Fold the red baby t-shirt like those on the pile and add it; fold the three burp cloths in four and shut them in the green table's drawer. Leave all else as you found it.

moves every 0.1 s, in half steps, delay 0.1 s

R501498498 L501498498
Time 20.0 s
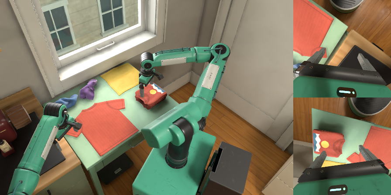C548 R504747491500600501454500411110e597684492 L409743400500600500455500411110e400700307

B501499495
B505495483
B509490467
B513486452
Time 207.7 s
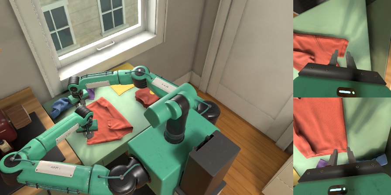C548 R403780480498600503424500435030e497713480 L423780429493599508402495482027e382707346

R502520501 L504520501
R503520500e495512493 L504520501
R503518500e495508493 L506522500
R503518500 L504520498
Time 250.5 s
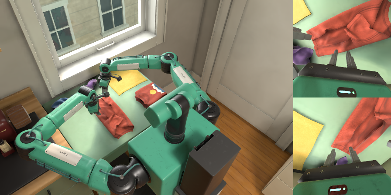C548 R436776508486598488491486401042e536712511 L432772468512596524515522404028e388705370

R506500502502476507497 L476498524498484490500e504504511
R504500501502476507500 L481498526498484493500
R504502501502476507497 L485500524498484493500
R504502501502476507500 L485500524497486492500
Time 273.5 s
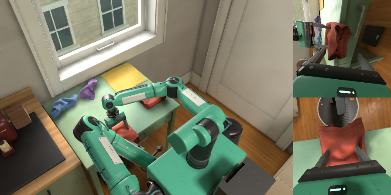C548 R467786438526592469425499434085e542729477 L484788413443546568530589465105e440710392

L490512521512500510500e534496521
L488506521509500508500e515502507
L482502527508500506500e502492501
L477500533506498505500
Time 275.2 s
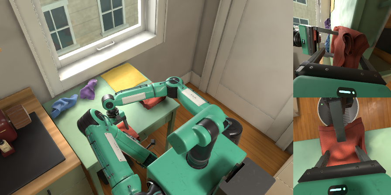C548 R467786438526592469425499434085e542729477 L474788428439531573520595476110e446702395

L513482482500500500485
L514480483e510484503
L513478485502500501493e518478507
L509476489502500501500e513476503
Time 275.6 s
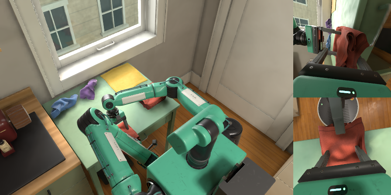C548 R467786438526592469425499434085e542729477 L476784425439531573520595476092e447699395

L506478492500500500492
R501502498 L504480495e505476497
L503480497500500500493e510472498
L503482500e505478497
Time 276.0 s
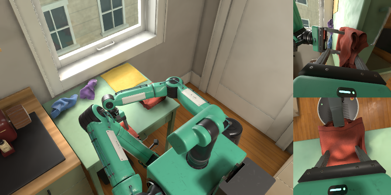C548 R467786438526592469425499434085e542729477 L477780424439531573520595476078e449694396

L500486500e501486496
L495496503
L491506508
L485518518
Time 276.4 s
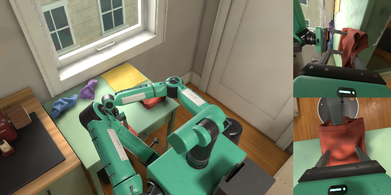C548 R467786438526592469425499434085e542729477 L477777424439531573520595476071e450691395

L482522521
L487514512
L495504503
hold
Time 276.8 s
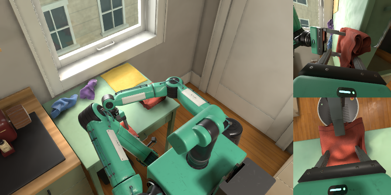C548 R467786438526592470425499434085e542729477 L474781427439531573520595476070e449692395

hold
hold
L499504502502498501489
L503506497502498501473
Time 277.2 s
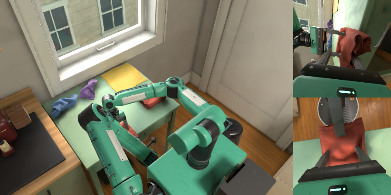C548 R467786438526592469425499434085e542729477 L474781427439532573520595476068e449692395

L504506495
L505506494502500501485
L505510494
L504514495500500500485
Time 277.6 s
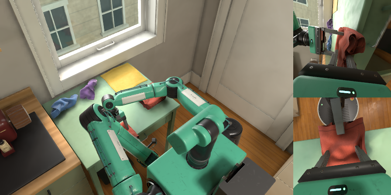C548 R467786438526591469425499434085e542729477 L475783427439531573520595477027e449694396

L502516494
L501516496500500500494
L503514497500500500494
L503510497
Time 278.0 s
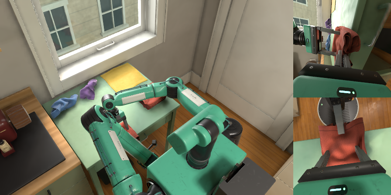C548 R467786438526591469425499434085e542729477 L475786426438531573520595476004e450698397

hold
hold
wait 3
R499478502
R498454506
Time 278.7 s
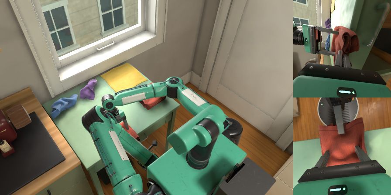C548 R467786438526591469425499434085e542729477 L476787426438531573520595477004e450699398

R495444509e494468500
R497446513e494470500
R503450521499496504500e509474508
R513452532497492510500
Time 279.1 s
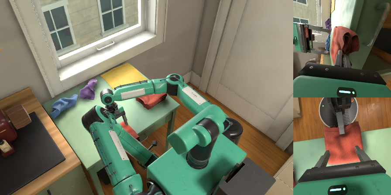C548 R466775440526592469425500434085e542723478 L476787426438531573520595477004e451699398

R525454547495486519500 L500494500497500497500
R536458556494482526500 L500484500494500495500
R546462560494480526500 L499474502489500491500
R553468555495478525500 L497470503486500488500
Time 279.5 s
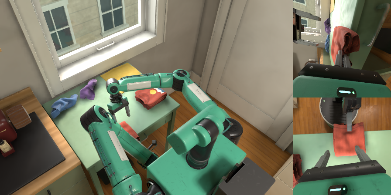C548 R471766450517593468433487427085e553720484 L476786426439533572522594475004e449697396

R560476553499476523500e583494528 L493464505483500486500
R567480551500474521500 L492460506480500483500e461428447
R574480552500474521500 L491458511476500479500e458424436
R578484553502474520500 L490458512475500477500e454430427
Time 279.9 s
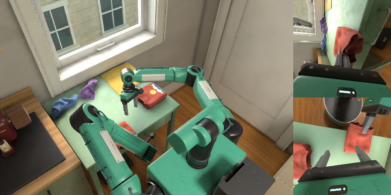C548 R483760463506595469450475417085e572719490 L474779427443548567531588463004e442684387

R568488544503476515500 L491462511480500480500
R552490531502480510500 L492470509484500484500
R546492526502484507500 L491476508486500486500
R546492529502484510500 L492478506485500487500
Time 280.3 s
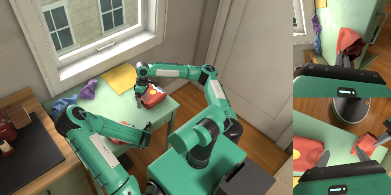C548 R498758473499596470469472409085e590719493 L472771430451566557543575450004e435672374

R563492537504478514500 L488470511480500483500
R579492546504472517500 L486462517475500479500
R582492545506470518500 L482458521474498478500e483474452
R576494543507472516500 L484460523474498475500e487482463
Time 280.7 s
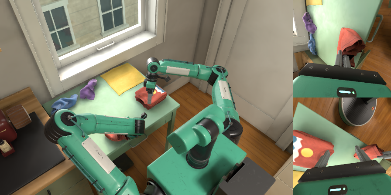C548 R512756481494596472487472405085e606721492 L470765433460579547551561440004e430666364

R570498538507472516500 L485462521475496477500e485496474
R564498533506472515500 L487462518477494478500e488504487
R564498530506474515500 L490462515478490479500
R563498527507474516500 L494462513480486480500
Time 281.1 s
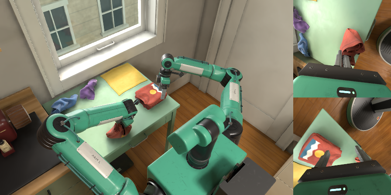C548 R527756490487596475512476404085e624721488 L466756438473592529562540432004e427664358

R551498520507478514500 L499470510484486484500
R538498514505484509500 L502476507489486485500
R529498512505486507500 L500480506492484488500
R532498511505486507500 L499480507492482491500
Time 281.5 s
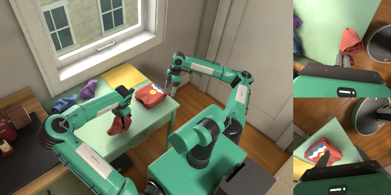C548 R539756495481595476530483406085e637721483 L466750441483597515573523436004e427665359

R541498513505482509500 L504476508491476489500
R550498518507478514500 L508472509490470487500
R551498520507478514500 L514472509493466489500
R546496517507480511500 L515474507496466492500
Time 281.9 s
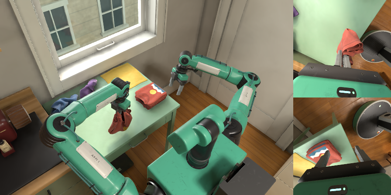C548 R547756499478595478543489410085e645721479 L466745444490599506585512449004e428666361

R531498513505486507500 L513480506498472493500
R518498507502490504500 L510488503498478493500e514494512
R512498505502492504500 L510490503498480496500e514492509
R512498505503492503500 L510488503500480497500
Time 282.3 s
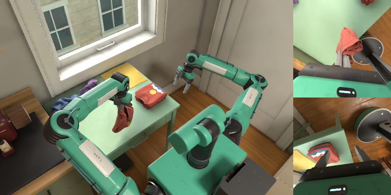C548 R555756503474594478554495416085e651720475 L469741446495600502595505468004e431664363

R512496505502494501500 L513488500498480496500
R509496505502494501500 L512490502500480494500
R508498506502494501500 L513490503500480494500
R509498505502494501500 L513490503500480494500
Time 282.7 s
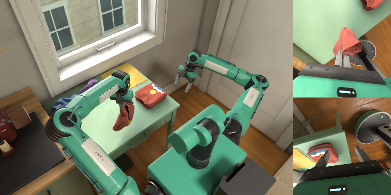C548 R557756504474594478558497419085e653720474 L471739447498600500598502483004e432663364

R507498504502496501500 L512490502501482496500
R506498502502496501500 L512492502501482496500
R506498502502496501500 L512492502501482496500
R506498502503496500500 L512494502500480494500
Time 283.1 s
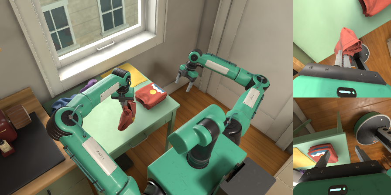C548 R559756506474594477561498421085e653720474 L474738448501600500600499497004e434662365

R506498502503494500500 L513492503500474494500
R504496501502494501500 L517492504501468493500
R503496500 L519492505501466493500
R501498498 L520492504501466493500
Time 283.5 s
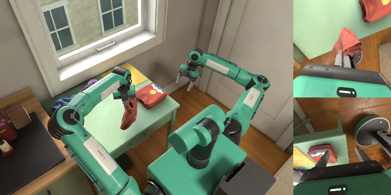C548 R560756507474594478564499424085e654720473 L477736449506600501598494516004e435661366

Re497494503 L519492503504466493500
L517494504504466493500
L516494503504466493500e513486500
L517494504504466493500
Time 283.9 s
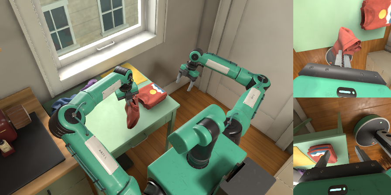C548 R560756507474594478565500424085e654719473 L481735451511599505591488541004e436660365

L519494503505466494500
L516496500504470495500
L510498498503482497500
hold
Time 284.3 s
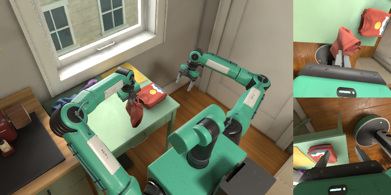C548 R560756507474594477565500424085e654719473 L485734452513599510579483559004e439656364

hold
L500498497500500500500
hold
R500496497
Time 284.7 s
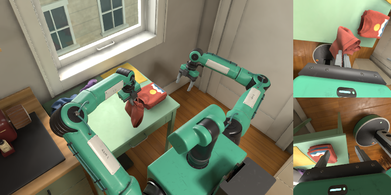C548 R560756507474594477565500424085e654719473 L486735452513598511575482564004e439655364

R498496496
hold
hold
hold
